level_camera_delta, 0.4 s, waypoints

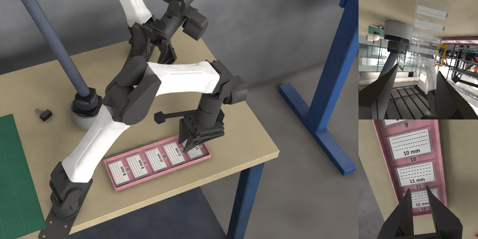R 38 1096 808, -17 98 -8, -41 1 91, 30. L -73 1011 1022, -56 33 -76, 81 0 -59, 75. Camera 1127, 2 77 63, 100 -2 0

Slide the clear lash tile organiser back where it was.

R510462506503500494500 L500502501503501498499
